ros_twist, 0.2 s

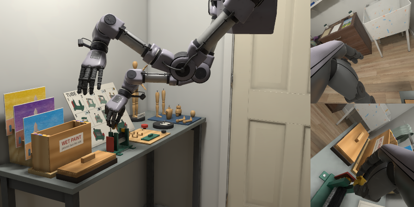R 537 -198 137, 22 -13 -97, 49 87 0, 16, tips 15 30 124, 22 61 125, 5 61 125, -12 42 56, -28 39 51. L 597 198 373, 12 -2 -99, -13 -99 0, 96, tips 15 12 123, 26 -105 124, 5 -106 125, -16 -106 122, -40 -102 103. Base. Camera 386 1619 601, -2 -98 -20, -100 2 0

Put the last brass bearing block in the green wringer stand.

right_twist: {linear: {x: 0.005, y: 0.005, z: -0.005}, angular: {x: 0.01, y: 0.01, z: 0.02}}
right_gripper: {position: 0.002}
right_thumb: {thumb_x: 0.000, thumb_y: 0.000, thumb_z: 0.000}
right_index: {index_x: 0.000, index_y: 0.000, index_z: 0.000}
right_middle: {middle_x: 0.000, middle_y: 0.000, middle_z: 0.000}
right_ring: {ring_x: 0.000, ring_y: 0.000, ring_z: 0.000}
right_little: {little_x: 0.000, little_y: 0.000, little_z: 0.000}
left_twist: {linear: {x: 0.000, y: 0.000, z: 0.000}, angular: {x: 0.00, y: 0.00, z: 0.00}}
left_gripper: {position: 0.096}
left_thumb: {thumb_x: 0.000, thumb_y: 0.000, thumb_z: 0.000}
left_index: {index_x: 0.000, index_y: 0.000, index_z: 0.000}
left_middle: {middle_x: 0.000, middle_y: 0.000, middle_z: 0.000}
left_ring: {ring_x: 0.000, ring_y: 0.000, ring_z: 0.000}
left_little: {little_x: 0.000, little_y: 0.000, little_z: 0.000}
cmd_vel: {linear: {x: 0.000, y: 0.000}, angular: {z: 0.00}}
